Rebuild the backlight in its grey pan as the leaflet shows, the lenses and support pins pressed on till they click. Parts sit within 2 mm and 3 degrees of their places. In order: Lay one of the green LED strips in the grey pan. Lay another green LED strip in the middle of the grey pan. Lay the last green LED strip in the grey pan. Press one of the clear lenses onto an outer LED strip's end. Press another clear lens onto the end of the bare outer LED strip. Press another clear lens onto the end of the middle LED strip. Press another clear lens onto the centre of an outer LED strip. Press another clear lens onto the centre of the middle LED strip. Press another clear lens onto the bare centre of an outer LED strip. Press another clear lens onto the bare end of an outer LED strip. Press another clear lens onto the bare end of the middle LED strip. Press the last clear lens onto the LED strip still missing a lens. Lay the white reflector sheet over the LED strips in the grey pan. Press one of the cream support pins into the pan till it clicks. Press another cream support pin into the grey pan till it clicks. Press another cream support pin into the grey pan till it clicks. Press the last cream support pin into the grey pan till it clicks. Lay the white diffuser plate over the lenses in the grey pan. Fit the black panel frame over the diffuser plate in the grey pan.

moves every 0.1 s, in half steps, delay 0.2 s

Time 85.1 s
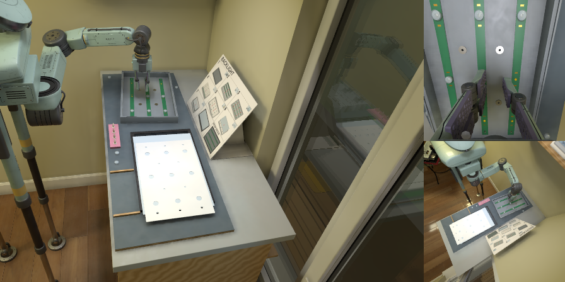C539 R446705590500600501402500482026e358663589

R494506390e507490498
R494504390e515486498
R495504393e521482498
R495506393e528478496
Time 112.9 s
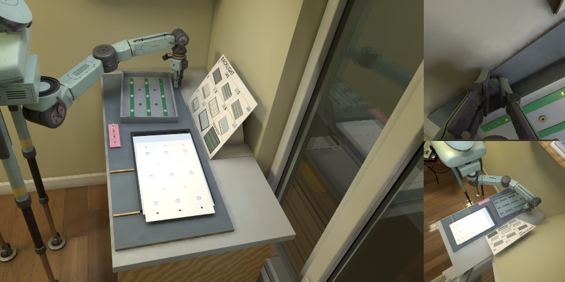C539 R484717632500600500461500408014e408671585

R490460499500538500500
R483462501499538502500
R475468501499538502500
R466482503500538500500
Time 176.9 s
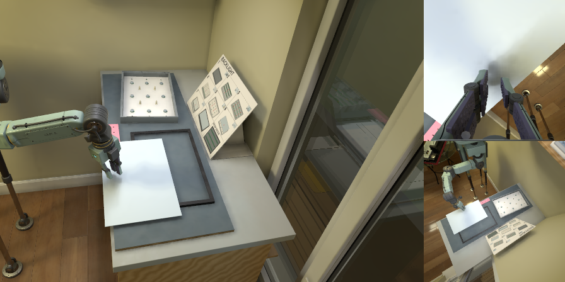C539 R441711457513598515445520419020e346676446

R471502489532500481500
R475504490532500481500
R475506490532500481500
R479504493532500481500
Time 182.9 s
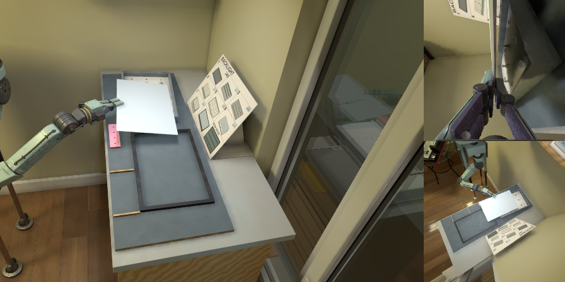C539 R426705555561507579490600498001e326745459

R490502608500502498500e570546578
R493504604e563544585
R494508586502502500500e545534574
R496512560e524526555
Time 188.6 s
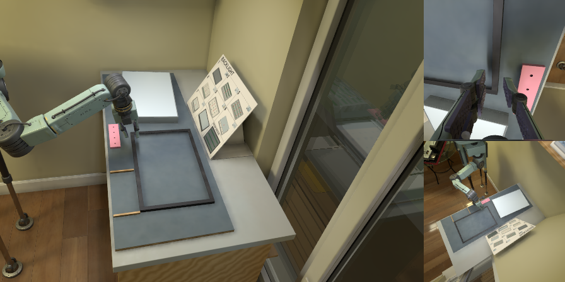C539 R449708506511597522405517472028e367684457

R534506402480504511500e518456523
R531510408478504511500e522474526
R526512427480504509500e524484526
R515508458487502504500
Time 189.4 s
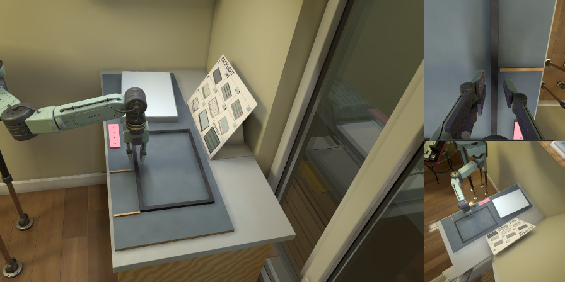C539 R459710477500600501403500474028e373672464

R500506502
R500536502
R500562502
R500550502
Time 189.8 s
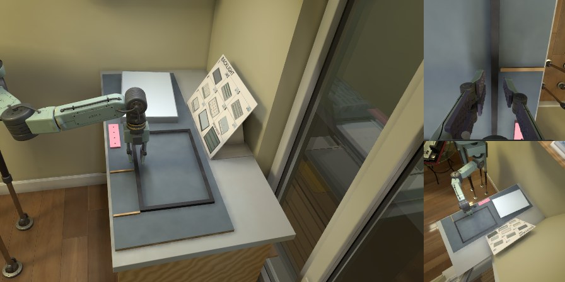C539 R459711477500600500403500474028e373672464

hold
R500504502
hold
hold
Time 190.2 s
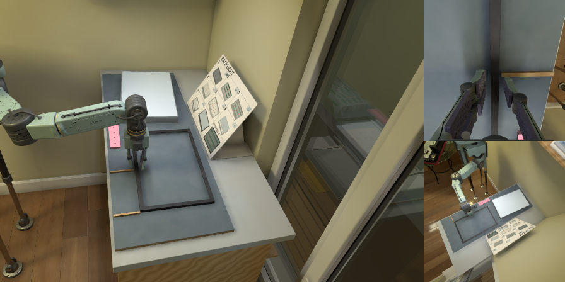C539 R459718477500600500403500474028e373676463

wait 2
R497500504
R497498508
R497504506
R500510502
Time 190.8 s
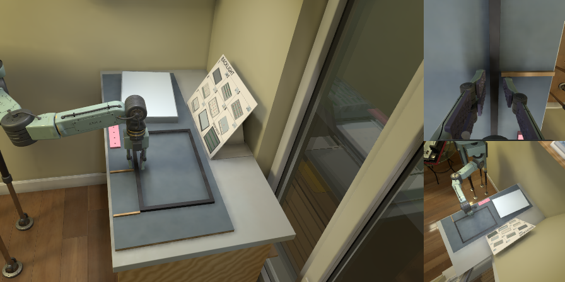C539 R459718478500600500403500474028e372677462

hold
hold
R500500500500500500472
R500500500
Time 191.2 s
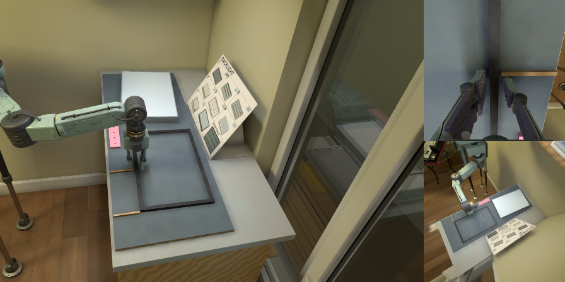C539 R459719478500600500403500474028e372677462

hold
hold
hold
hold
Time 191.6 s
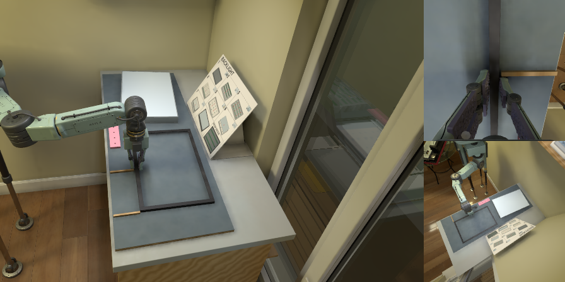C539 R459719478500600500403500474014e372677462

hold
hold
hold
hold
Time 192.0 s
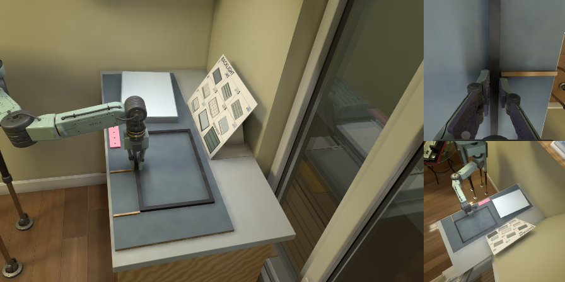C539 R459719478500600500403500474013e372677462

hold
hold
R498498502
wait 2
R500500500500502500500
hold
R500496500
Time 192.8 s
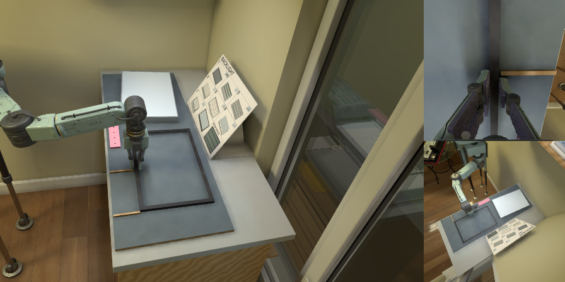C539 R459719478500600500403500474013e372677462

R500476502
R496454510e501472506
R488442539500502498500e493450505
R477446567e491452505
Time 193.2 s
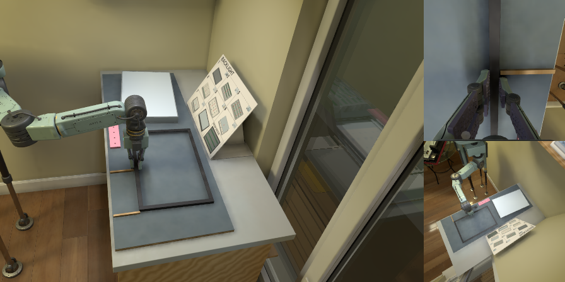C539 R459718478499600500403499475013e372677462

R471462591e495470505
R468480598502500500500e501488504
R467494602502502500500e507494507
R467498604e509496510
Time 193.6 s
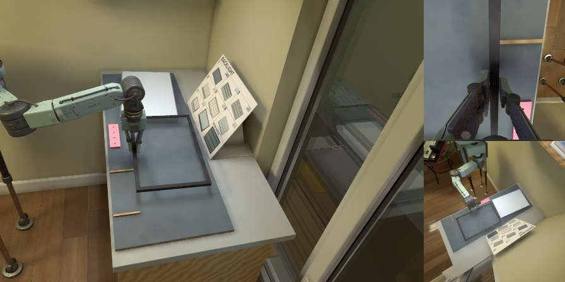C539 R454707491500600499403500476013e371668464

R465500604e514498514
R467500602e514496516
R466500606504502499500e522496524
R467498604e522494526
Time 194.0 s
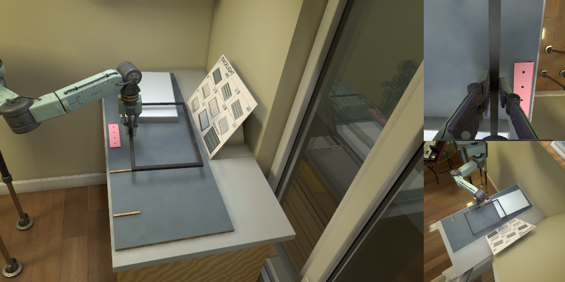C539 R447706513500600499403500477013e373666466

R465498602e527494533
R465500604e528492537
R467500602502502500500e530490541
R465500604e531488548
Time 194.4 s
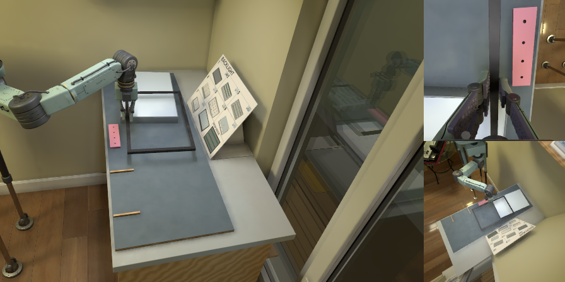C539 R439706536501600501402501478013e378665472

R467498602
R467498604500500498500
R465500606
R465502604502502498500e528488563
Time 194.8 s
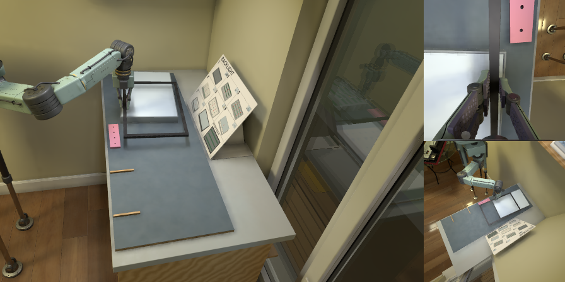C539 R432706558500600501402500479013e385662482

R467502604e525486569
R468502596e523490569
R475506579502500498500e518498554
R483510554502502498500
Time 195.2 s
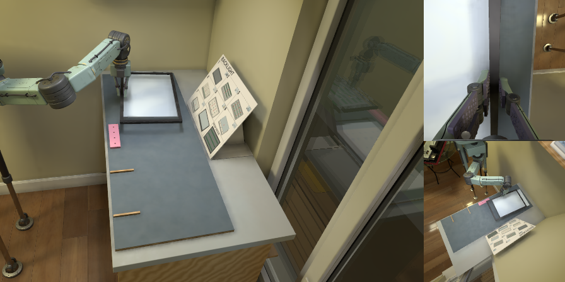C539 R425706581501600501402501481013e392660497

R492508527
R497502508
hold
hold
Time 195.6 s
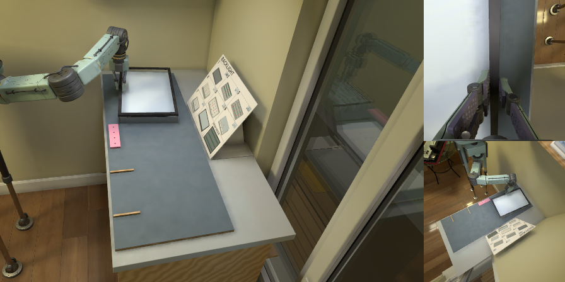C539 R420708593501600502402501482013e395660506

R502510500
R502518502500500498500
R505514507
R510504514
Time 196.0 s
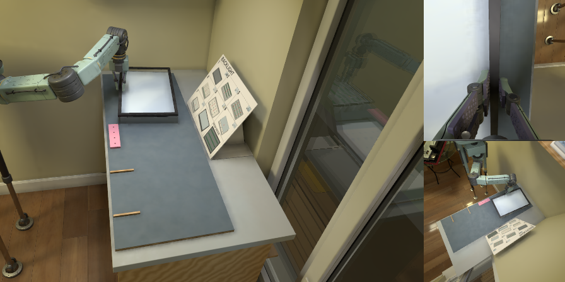C539 R420709593501600502402501482013e395660506

R508500511498498502500
R505500507497500504500
R504502503498500502500
R502504500498500500500
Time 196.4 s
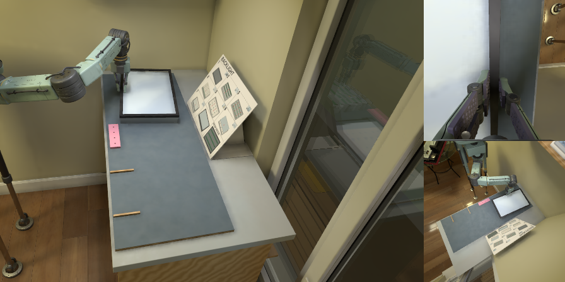C539 R422711595500600501402500481013e396662508

hold
hold
R502500502500500500513
R502492502500500500537
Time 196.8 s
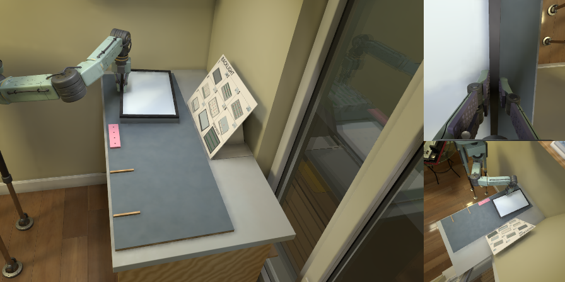C539 R422711595498600500402498481013e396662509

R497460504
R489428502e489462508
R475412504e484452510
R464412508e484452514
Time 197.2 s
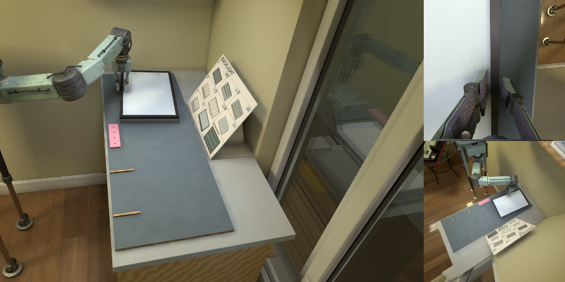C539 R422708595498600500402498481025e396661510

R455418513e484456514
R453428513e484462514
R468456509
hold
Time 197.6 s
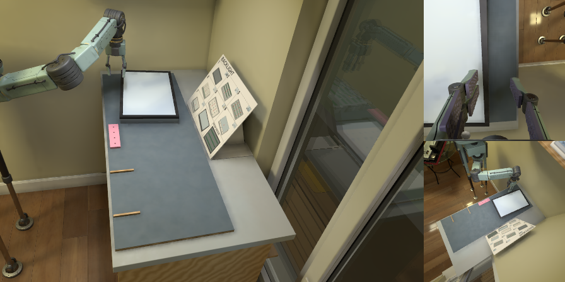C539 R415689597499600500402499481050e392651512

hold
hold
hold
hold
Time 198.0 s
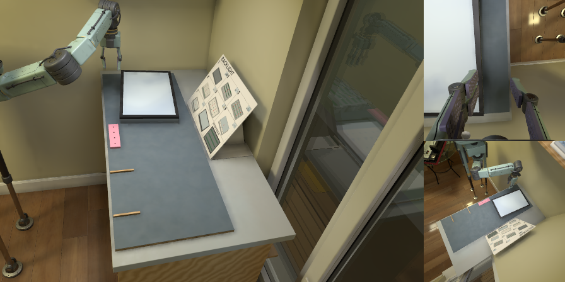C539 R411684598499600500402499481050e391648514

hold
hold
hold
hold
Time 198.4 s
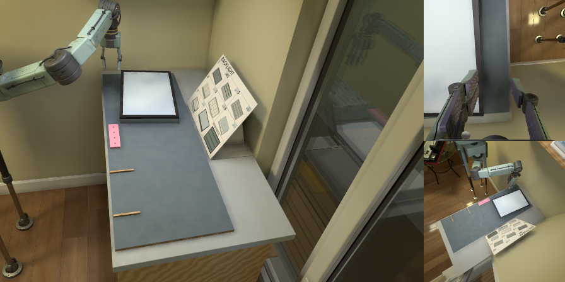C539 R411684598498600500402498481050e391648514

hold
hold
hold
hold
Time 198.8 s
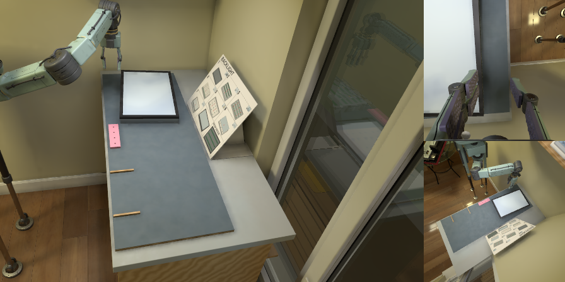C539 R411684598498600500402498481050e391648514

done
